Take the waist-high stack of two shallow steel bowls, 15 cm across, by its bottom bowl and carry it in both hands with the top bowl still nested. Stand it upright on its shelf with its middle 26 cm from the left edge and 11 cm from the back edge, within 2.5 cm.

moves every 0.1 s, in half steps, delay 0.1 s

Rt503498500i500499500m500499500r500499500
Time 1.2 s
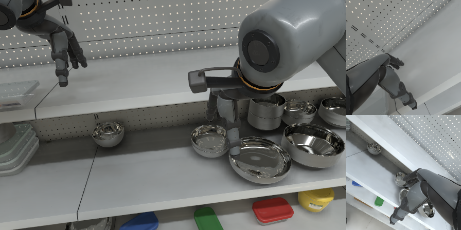C533 R521564330500600500490500599096t517487622i529606624m506607625r482607621e580572265 L439541365500600501510501401096t517513622i529394623m506393625r482393621e364526304

Rt515487494m500486501r501491501
Rt514483491i499486503m500485501r501485503
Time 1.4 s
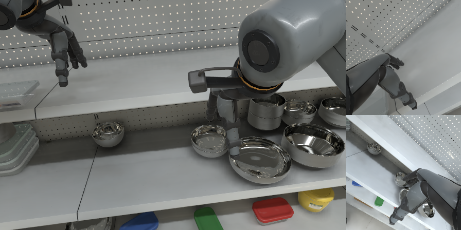C533 R521564330500600500489500599096t519486621i529605624m506606625r482606621e580572265 L439541365500600501510501401096t517513622i529394623m506393625r482393621e364526304

Rt515485491i499485503m500487501r501485502
Rt515492493i499485502m500488500r501485501
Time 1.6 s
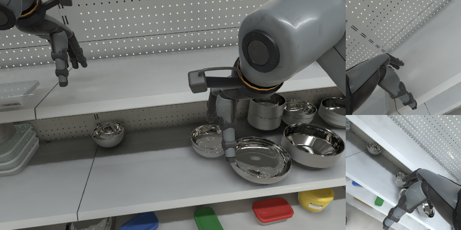C533 R521564330500600500489500599096t530473615i528597626m506594626r483595623e580572265 L439541365500600501510501401096t517513622i529394623m506393625r482393621e364526304

Rt516496495i499485501m500489500r501485500
Rt516499496i499485500m500489500r501485499
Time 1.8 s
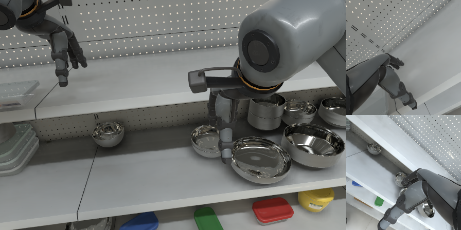C533 R521564330500600500489500599096t540469611i527588627m506587626r484586624e580572265 L439541365500600501510501401096t517513622i529394623m506393625r482393621e364526304

Rt516500495i499485499m500490500r501486498
Rt515501494i499485498m500490500r501486497
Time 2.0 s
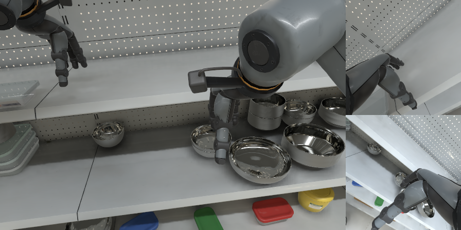C533 R521564330500600500489500599094t551468609i526577627m506580626r485576623e580572265 L439541365500600501510501401096t517513622i529394623m506393625r482393621e364526304

Rt515501494i499487498m500490500r501486496
Rt515502494i499491499m500490499r501487496
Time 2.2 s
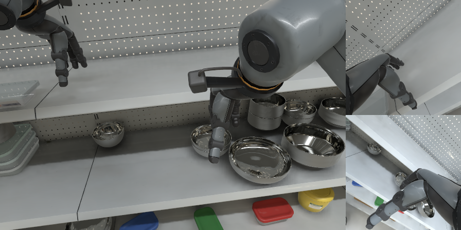C533 R521564330500600500489500599086t561468605i525568625m506574626r486567621e580572265 L439541365500600501510501401096t517513622i529394623m506393625r482393621e364526304

Rt514502493m500490498r501487495
Rt514501491m500489498r501488494
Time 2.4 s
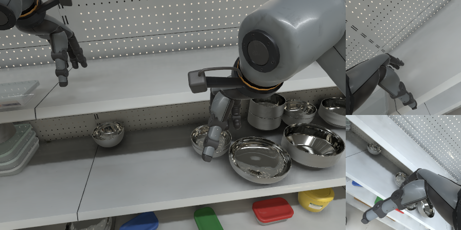C533 R521564330500600500489500599076t571472602i525562625m506567625r486558618e580572265 L439541365500600501510501401096t517513622i529394623m506393625r482393621e364526304

Rt513501490m500490498r501488493
Rt513502490m500490498r501489493 Lm500502500
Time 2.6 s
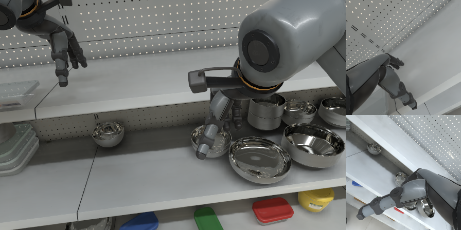C533 R521564330500600500490500599072t580473597i525562625m506560624r487550614e580572265 L439541365500600501510501401096t517513622i529394623m506393625r482393621e364526304

Rt512503490m500492498r501489492 Lm500519499r501511502
Rt512503489r501490491 Lm500544486r504542495
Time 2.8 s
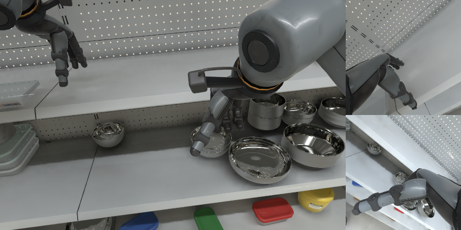C533 R521564330500600500490500599067t588475590i525562625m506554623r488543609e580572265 L439541365500600501510501401096t517513622i529394623m506395625r482393621e364526304

Rt511503489m500498499r501491491 Li500501500m500554464r505563468
Rt511504488r501491490 Lm500540458r503550450
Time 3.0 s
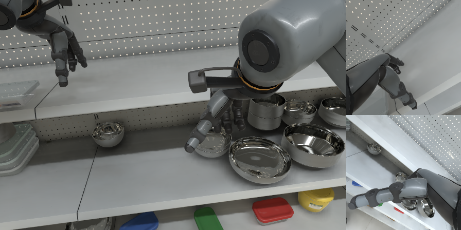C533 R521564330500600500490500599062t596478584i525562625m506551622r488536603e580572265 L439541365500600501510501401085t517513622i529394624m506428616r485424620e364526304

Rt510503487r501492490 Lm500517470r501522458
Rt509503486r500493490
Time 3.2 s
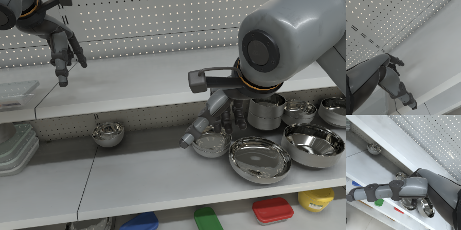C533 R521564330500600500490500599058t603482577i525562625m506551621r488531597e580572265 L439541365500600501510501401072t517513622i529395624m506454586r487460582e364526304

Rt508503486r500496492 Lm500501494r500501493
Rt507503486r500498493 Li500501501m500500496r500499495
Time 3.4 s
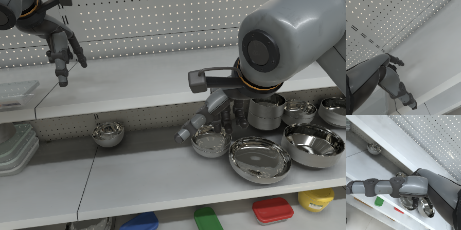C533 R521564330500600500490500599055t609485569i525562625m506551621r489526591e580572265 L439541365500600501510501401071t517513622i529395624m506456579r487461571e364526304

R503510503501500504500t507505486r500499495 L509498489498502499500t500494502i499511502m500500497r500499496
R509528510500500508500t506506486r500500495 L524494475491504496500t500489502i498516502
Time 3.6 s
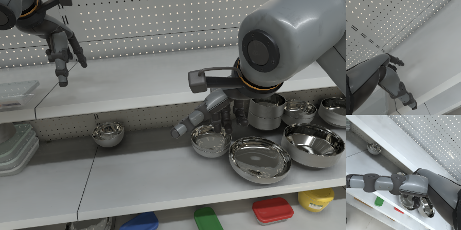C533 R521565330499600500489500599053t614487560i525562625m506551621r489525586e580572265 L439541364500600500510500401070t517513622i529396624m506456576r487460568e364526304

R518548520500502515500t506506486r500501496 L546492456486504494500t500488501i499513500
R524562529503502520500t505507486r500501496 L566492445481506491500t500488500i500502499
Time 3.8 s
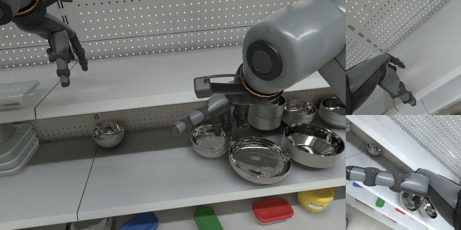C533 R522568332496600500490499599049t618491550i525561625m506551621r489525583e580575263 L443540361502600496509496400056t517505624i528408626m506456575r487460567e365526304

R526568534504504524500t504507486r500501496 L575500440480506489500t500497500i500502500
R525568539504506524500t502503486r500501496e492558455 L577506441480504489500t500496500
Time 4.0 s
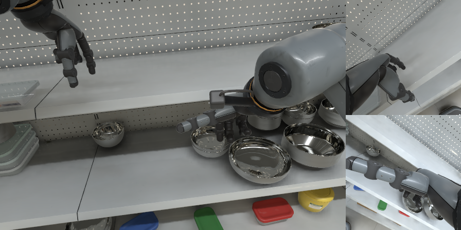C533 R524576335487599501491498600042t622498543i525561625m506551621r488526581e580581259 L451540354506599489506488401049t517498624i528410625m506456575r487460567e369525305

R522566544506506523500r500501496 L576514446482502488500t500496500i500506500m500500499r500500499
R521562546508508521500r500501496 L576522450484500488500t500498500i500501500r500500499e538490508
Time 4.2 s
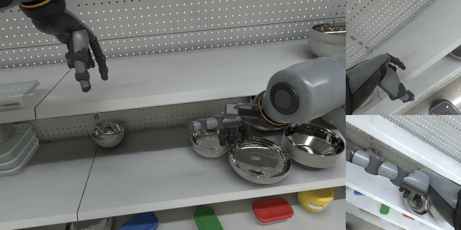C533 R527583340478598503493495600040t623500534i525561625m506551621r488527578e579588255 L460541348509598482504481402047t517497624i527412625m506456575r487460567e373523306

R521558548508510521500r500501496 L577530454487498489500t500496500i500503500
R524554551508510521500r500502496 L576534458491496488500t500501500i500498500r500500501
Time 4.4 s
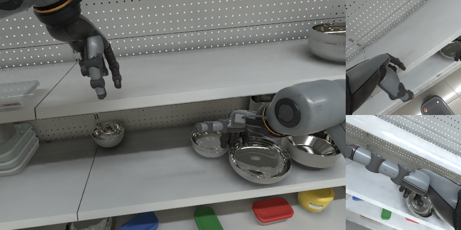C533 R528590345471595506497493600040t624500532i525561625m506551621r488527575e578593251 L468544342514596476504476403044t517495624i527413625m506456574r487460566e377522308

R525550553508510521500r500502497 L576542467493494489500t500501500m500500501
R522546556508510521500r500502497 L573548472493494489500
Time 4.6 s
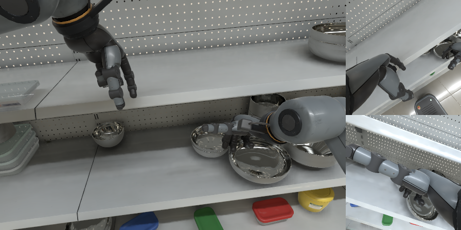C533 R531595351463593509501490600040t624500531i525561625m506551621r488529572e577596250 L477548338518595474504473404044t517495624i527413625m506456574r487460567e381522309

R520544559508512521500r500502497 L571552478495492489500
R520540559510512520500r500502497 L568556483499490488500
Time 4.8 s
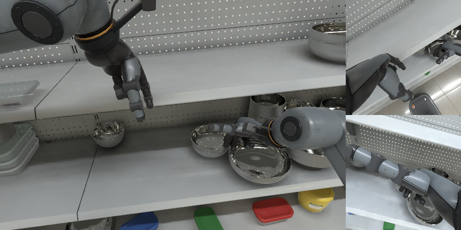C533 R533600357457589513506488599040t624500531i525561625m506551621r488530571e576599250 L485553335522593472506470405045t517495624i527412625m506456575r487460567e386523311

R521536561509512518500r500502497 L565560488501488489500e539504508
R519534561507512519500r500502497 L563564495501486489500e541504505
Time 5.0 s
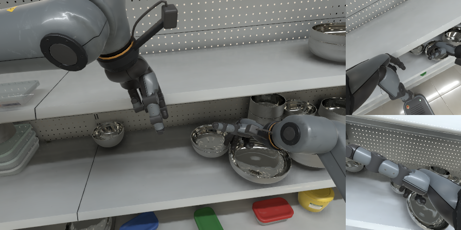C533 R535604364450585518511486598040t624500531i525561625m506551621r488531568e575602251 L493560334527592473508470405045t517496624i527412625m506456575r487460567e390523312

R519530563505512519500r500502497e500516529 L561568502503486489500
R519528563505512519500r500502497e499514534 L558570507508484490500
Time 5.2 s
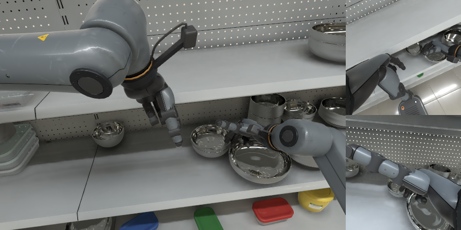C533 R536608370445581521516485598040t624500531i525561625m506551621r488533566e575604254 L500567333532591475513470406045t517496624i527412625m506456575r487460567e395524313

R520524565505510519500e498516538 L554572514509482489500
R520522565505510519500r500501499 L550574522511482489500
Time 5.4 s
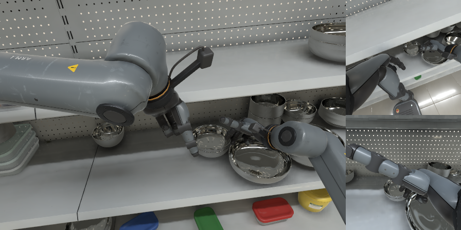C533 R538611377440576525521485597040t624500531i525561625m506551621r487534565e575606258 L506575335536591479517472406045t517496624i527412625m506456575r487460567e400525314

R520520565503510518500 L546574531513480488500
R517518564499508519500 L540574539516478489500
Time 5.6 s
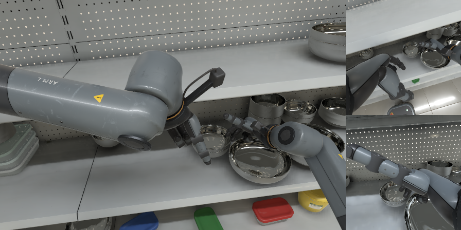C533 R540613385436571528525486596040t624500531i525561625m506551621r487534564e574608263 L512583338541590486523475406045t517496624i527412625m506456575r487460567e405526315

R517514564497508519500 L534574549516476489500
R519512561495506520500 L529574554518476489500
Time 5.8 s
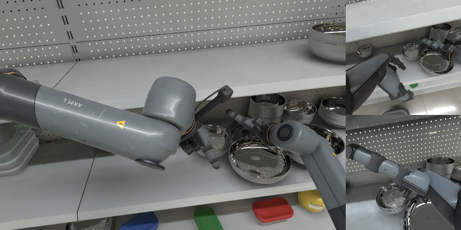C533 R542615392431567528528489595040t624500531i525561625m506551621r487534564e574610268 L516591342545589494530479407045t517496624i527412625m506456575r487460567e411529316

R518512559491504519500 L521570563520476488500
R518510557489504520500 L513566569522476488500e537544515
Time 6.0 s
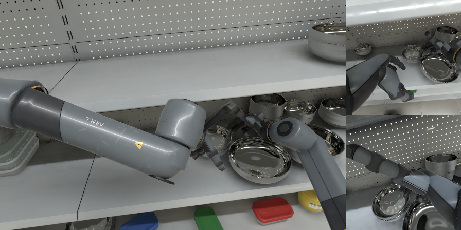C533 R544617398427562528531494595040t624500531i525561625m506551621r487534564e573611275 L520599349549587504537484409045t517496624i527412625m506456575r487460567e416532317

R516508552486502518500 L507562577522476490500e531554521
R515508548482500517500 L499556581522476490500e524566527
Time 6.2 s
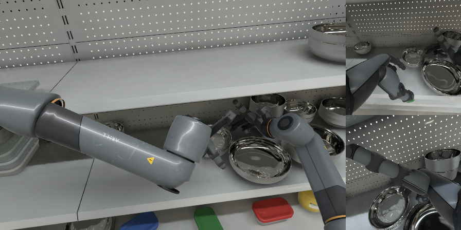C533 R546618404423558525532501595040t624500531i525561625m506551621r487534564e571612282 L521606357551585515545489411045t517496624i527412625m506456575r487460567e420536318

R516508543480498518500 L490550586524476489500e512574530
R515508539478498517500 L483544588524476489500e503584532
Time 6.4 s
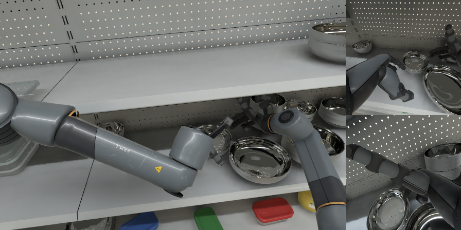C533 R547619409419554520531510595040t624500531i525561625m506551621r487534564e570611289 L521612366552581526552494415045t517496624i527412625m506456575r487460567e423543321

R511504534477498515500 L477536583521480492500e496586530
R509502526478496512500 L475528573519482493500e488580524
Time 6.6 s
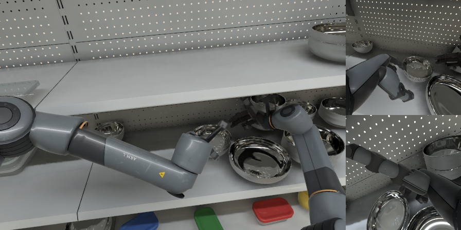C533 R549619413415551515529521594040t624500531i525561625m506551621r487534564e568609296 L519616376552577537559499419045t517496624i527412625m506456575r487460567e424552325

R507504517482496509500 L477520558515486494500e490568517
R505502511485498506500 L483514544511490495500e491552511
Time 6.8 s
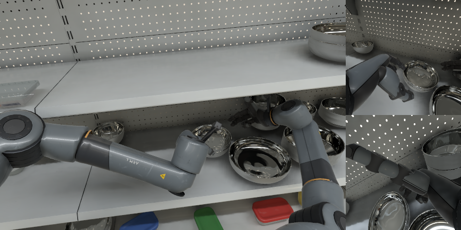C533 R550620416413548509526529592040t624500531i525561625m506551621r487534564e566607303 L516619384552573545564502423045t517496624i527412625m506456575r487460567e423561327

R504500505491500505500 L489508528508492498500e495536505
R502498501 L494502510504496499500
